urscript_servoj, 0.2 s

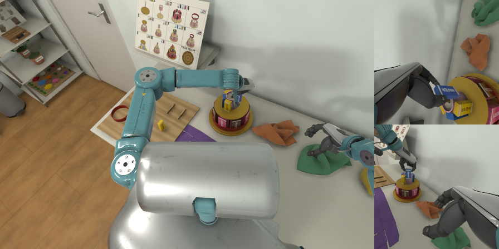R joints 51 43 -30 115 68 -80 38, 481 -147 293, -14 40 -91, 94 33 0, 63, tips 15 8 124, 21 85 125, 4 86 125. L joints 101 35 -101 92 57 -60 31, 611 178 250, 16 33 -93, -86 51 3, 16, tips 15 -24 124, 15 -66 125, 7 -45 62. Torso joints 340. Base. Camera -7 -57 990, 41 39 -83, 55 -83 -12
servoj([0.8985, 0.7448, -0.5317, 2.0143, 1.1881, -1.3997, 0.6709]) # right
rq_move(88) # right
set_thumb([0.015, 0.008, 0.124]) # right
set_index([0.021, 0.085, 0.125]) # right
set_middle([0.004, 0.086, 0.125]) # right
servoj([1.7637, 0.6148, -1.7658, 1.6046, 1.0034, -1.0428, 0.5344]) # left
rq_move(212) # left
set_thumb([0.015, -0.024, 0.124]) # left
set_index([0.015, -0.066, 0.125]) # left
set_middle([0.007, -0.045, 0.062]) # left
set_torso([0.340])
set_base([0.000, 0.000, 0.0000])

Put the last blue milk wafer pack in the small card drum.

servoj([0.8988, 0.7447, -0.5316, 2.0154, 1.1880, -1.4001, 0.6718]) # right
rq_move(87) # right
set_middle([0.004, 0.085, 0.125]) # right
servoj([1.6960, 0.6044, -1.7824, 1.5898, 0.9264, -1.0076, 0.5731]) # left
rq_move(253) # left
set_thumb([0.016, -0.035, 0.121]) # left
set_index([0.016, -0.055, 0.122]) # left
set_base([0.000, 0.000, -0.0003])
